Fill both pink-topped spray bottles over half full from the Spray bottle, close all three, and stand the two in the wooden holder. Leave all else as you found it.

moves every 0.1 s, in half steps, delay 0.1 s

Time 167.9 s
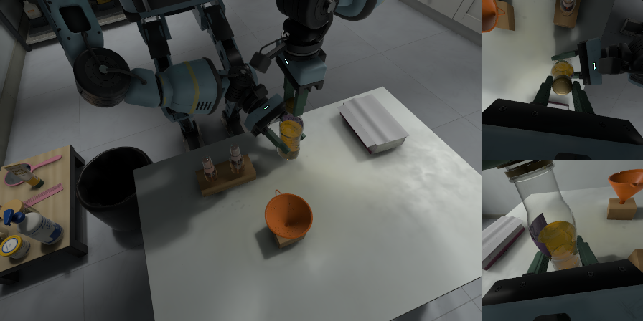C554 R523628350565538434429499430049e423576358 L518599353499600499491501600037e577541404

L503506502500604497500e500482493
L505506504500602497500
L505506504501602498500
L506506502501600498500
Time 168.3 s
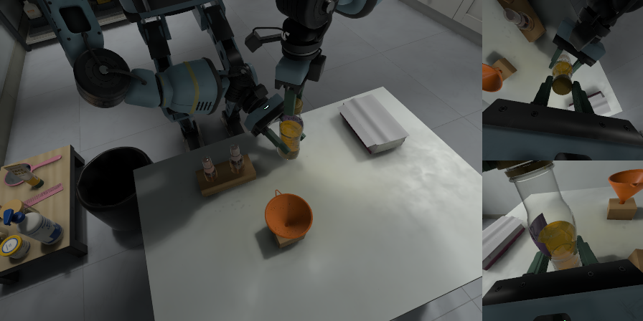C554 R523628350565537434429500430049e423576358 L519599354499600499563501578037e578538404

L504506501500580497500
L504506501500558497500e500488497
L504506501501548498500
L504506501501544498500
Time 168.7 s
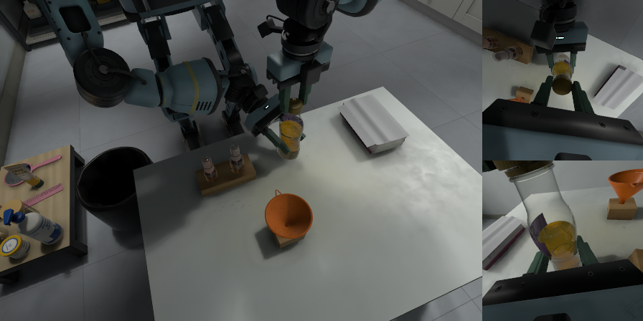C554 R523628350565538434429500430049e423576358 L519599354499600500592501538037e578536403

L503506502500544497500
L503506502500546497500
L504506501501546498500
L504506501501544498500
